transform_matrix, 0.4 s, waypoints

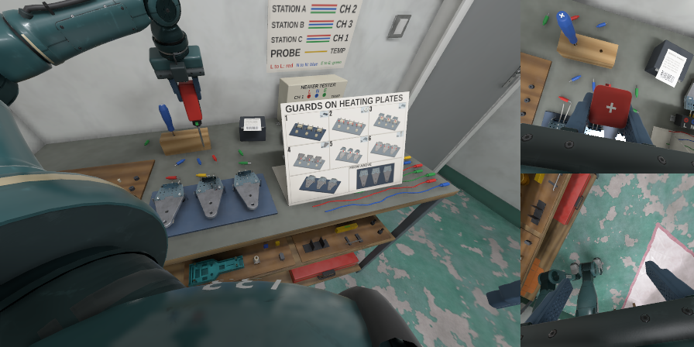R 346 -319 110, 0 0 -100, 0 -100 0, 110. L 456 477 269, 29 27 -92, 71 -71 1, 42. Base. Head 29 43. Camera 102 41 447, 64 36 -68, 49 -87 0
right matrix: 1.000 -0.001 0.001 0.346 -0.001 -1.000 0.000 -0.319 0.001 0.000 -1.000 0.110; gripper: 0.110
left matrix: 0.648 0.706 0.285 0.456 0.653 -0.708 0.270 0.477 0.392 0.011 -0.920 0.269; gripper: 0.042
base: 0.000 0.000 0.000
head: 0.513 0.751

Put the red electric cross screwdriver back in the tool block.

right matrix: 1.000 -0.001 0.001 0.346 -0.001 -1.000 0.000 -0.320 0.001 0.000 -1.000 0.109
left matrix: 0.659 0.692 0.293 0.537 0.637 -0.721 0.272 0.599 0.400 0.008 -0.917 0.273; gripper: 0.030
